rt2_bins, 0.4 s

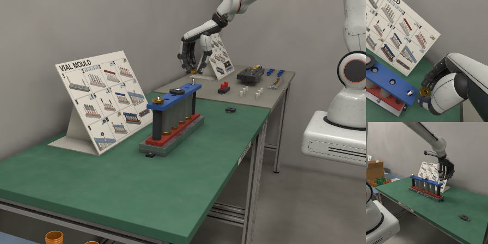R 645 -53 217, 1 0 -100, 99 12 1, 25, tips 22 42 176, 30 88 178, 5 89 178, -18 82 172, -39 85 155. Base. Camera 64 1378 480, 38 -88 -30, -91 -41 5

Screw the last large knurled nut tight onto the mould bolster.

0 120 148 123 128 127 119 234 128 124 129 128 131 128 128 129 128 128 128 128 128 128 128 128 128 128
